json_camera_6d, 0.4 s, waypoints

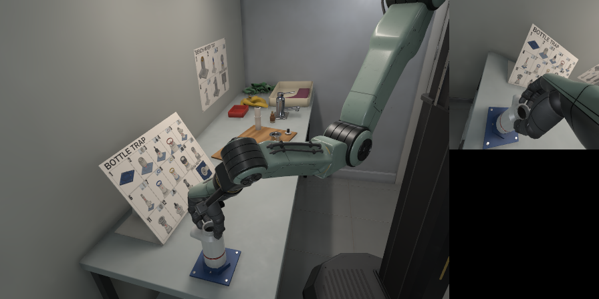R -37 192 671, 10 88 47, -64 -30 71, 37, tips 19 28 149, 30 84 150, 7 84 150, -13 51 68. Base. Camera 617, -10 -88 -47
{"arm": {"position": [-0.037, 0.192, 0.671], "rotation": [-0.763, 0.367, -0.532, -0.639, -0.304, 0.707], "gripper": 0.037, "thumb": [0.019, 0.028, 0.149], "index": [0.030, 0.084, 0.150], "middle": [0.007, 0.084, 0.150], "ring": [-0.013, 0.051, 0.068]}, "base": [0.000, 0.000, 0.000]}

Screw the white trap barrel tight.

{"arm": {"position": [-0.036, 0.193, 0.672], "rotation": [-0.281, 0.476, -0.833, -0.954, -0.047, 0.295], "gripper": 0.045, "thumb": [0.019, 0.024, 0.149], "index": [0.030, 0.087, 0.150], "middle": [0.007, 0.088, 0.150], "ring": [-0.013, 0.051, 0.069]}, "base": [0.000, 0.000, 0.000]}
